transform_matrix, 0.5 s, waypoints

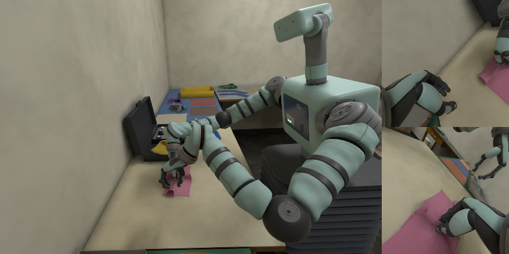R 582 -20 16, 0 0 -100, 0 100 0, 0, tips 13 30 105, 18 41 105, 4 42 105. L 574 162 121, 0 0 -100, -100 0 0, 22, tips 13 -22 104, 18 -56 105, 3 -57 106. Base. Camera 493 706 548, 2 -93 -38, -100 -1 -4
right matrix: -1.000 -0.001 0.000 0.582 -0.001 1.000 -0.003 -0.020 0.000 -0.003 -1.000 0.016; gripper: 0.000; thumb: 0.013 0.030 0.105; index: 0.018 0.041 0.105; middle: 0.004 0.042 0.105
left matrix: 0.001 -1.000 -0.003 0.574 -1.000 -0.001 -0.001 0.162 0.001 0.003 -1.000 0.121; gripper: 0.022; thumb: 0.013 -0.022 0.104; index: 0.018 -0.056 0.105; middle: 0.003 -0.057 0.106
base: 0.000 0.000 0.000

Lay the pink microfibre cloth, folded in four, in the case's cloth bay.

right matrix: -1.000 0.000 0.001 0.564 0.000 1.000 -0.002 -0.032 -0.001 -0.002 -1.000 0.154; thumb: 0.019 0.072 0.078; index: 0.014 0.015 0.088; middle: 0.004 0.028 0.097
left matrix: 0.001 -1.000 -0.002 0.574 -1.000 -0.001 -0.001 0.162 0.001 0.002 -1.000 0.122
